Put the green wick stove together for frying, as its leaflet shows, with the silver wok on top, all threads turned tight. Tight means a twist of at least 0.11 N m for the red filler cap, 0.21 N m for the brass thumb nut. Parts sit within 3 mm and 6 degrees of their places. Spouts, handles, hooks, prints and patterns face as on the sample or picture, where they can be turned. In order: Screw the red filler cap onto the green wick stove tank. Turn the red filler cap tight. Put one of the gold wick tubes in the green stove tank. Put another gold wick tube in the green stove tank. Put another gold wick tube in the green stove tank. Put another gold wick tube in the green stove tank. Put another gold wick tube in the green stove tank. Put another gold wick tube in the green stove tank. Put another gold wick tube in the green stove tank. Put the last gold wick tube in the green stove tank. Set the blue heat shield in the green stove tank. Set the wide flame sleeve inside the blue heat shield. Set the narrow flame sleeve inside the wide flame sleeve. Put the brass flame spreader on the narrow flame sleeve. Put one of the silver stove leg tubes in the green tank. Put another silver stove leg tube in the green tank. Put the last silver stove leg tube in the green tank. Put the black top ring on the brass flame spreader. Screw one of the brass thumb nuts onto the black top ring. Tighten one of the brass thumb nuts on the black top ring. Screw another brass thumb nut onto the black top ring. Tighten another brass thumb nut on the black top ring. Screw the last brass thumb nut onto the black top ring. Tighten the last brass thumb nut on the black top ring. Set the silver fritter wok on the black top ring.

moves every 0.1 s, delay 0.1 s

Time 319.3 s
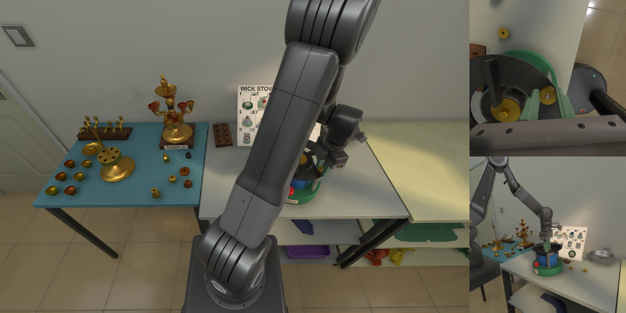C548 R580650370500600500515500401027e534519334 E500548

R499498498500552500500
R499498498500552500500
R499498498500552500500
R499498499500552500500
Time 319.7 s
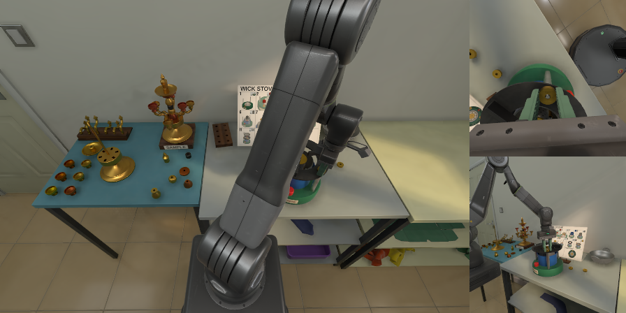C548 R580650369500600500441500420027e534519334 E500548

R499498499500552500500
R499498499500552500500
R499498499500552500500
R499498499500552500500
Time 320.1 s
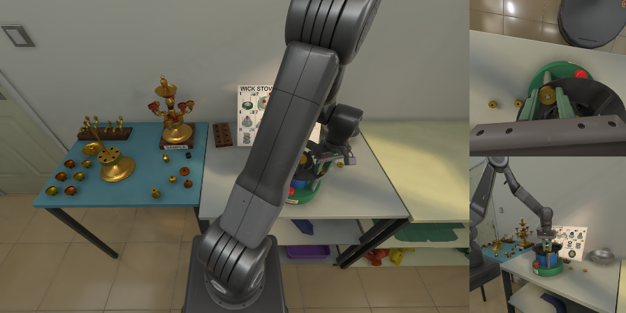C548 R580650370500600500401500485027e534519334 E500548

R499498499500540500500
R499498499500519500500
R499498499500505500500
hold
